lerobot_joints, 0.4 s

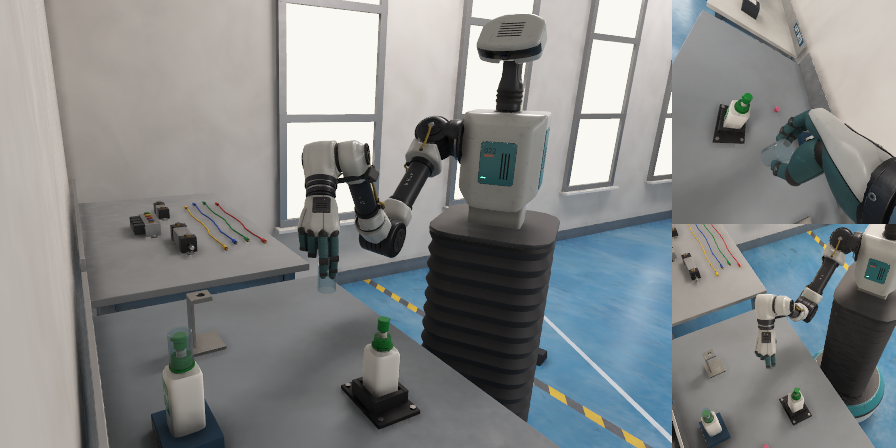R joints 43 8 101 27 -107 -16, 572 -219 1044, 2 1 -100, 88 48 2, 28, tips 15 24 124, 24 67 125, 7 68 125, -10 42 56, -22 42 51. Torso joints 360. Base. Camera 1320 180 1375, -86 -44 -28, -46 89 2
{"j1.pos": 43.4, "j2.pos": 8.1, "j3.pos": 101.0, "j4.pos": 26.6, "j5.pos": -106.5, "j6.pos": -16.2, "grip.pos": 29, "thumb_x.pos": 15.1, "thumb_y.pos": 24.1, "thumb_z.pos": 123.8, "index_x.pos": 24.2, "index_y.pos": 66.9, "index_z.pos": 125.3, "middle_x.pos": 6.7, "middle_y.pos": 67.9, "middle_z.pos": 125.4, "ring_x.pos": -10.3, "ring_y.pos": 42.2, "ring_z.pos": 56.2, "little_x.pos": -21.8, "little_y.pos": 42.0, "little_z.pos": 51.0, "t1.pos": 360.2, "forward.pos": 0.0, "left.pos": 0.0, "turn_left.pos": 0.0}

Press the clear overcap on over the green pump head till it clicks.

{"j1.pos": 51.6, "j2.pos": -4.2, "j3.pos": 89.0, "j4.pos": 22.3, "j5.pos": -106.7, "j6.pos": -27.7, "grip.pos": 14, "thumb_x.pos": 16.4, "thumb_y.pos": 43.2, "thumb_z.pos": 118.8, "index_x.pos": 22.7, "index_y.pos": 57.5, "index_z.pos": 122.5, "middle_x.pos": 5.8, "middle_y.pos": 58.0, "middle_z.pos": 121.5, "ring_x.pos": -10.5, "ring_y.pos": 42.4, "ring_z.pos": 56.1, "little_x.pos": -21.0, "little_y.pos": 41.1, "little_z.pos": 51.4, "t1.pos": 360.2, "forward.pos": 0.0, "left.pos": 0.1, "turn_left.pos": 0.0}
